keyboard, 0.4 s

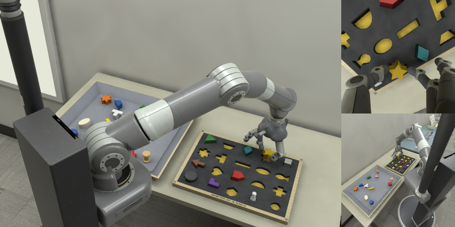R 422 1180 1201, -1 100 3, -51 -3 86, 49, tips 0 -37 176, 30 101 173, 0 35 178, -30 109 170. Base. Camera 2042, 1 64 77, 100 -2 0

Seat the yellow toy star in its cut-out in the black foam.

> a1 f4 q1 j1 x15
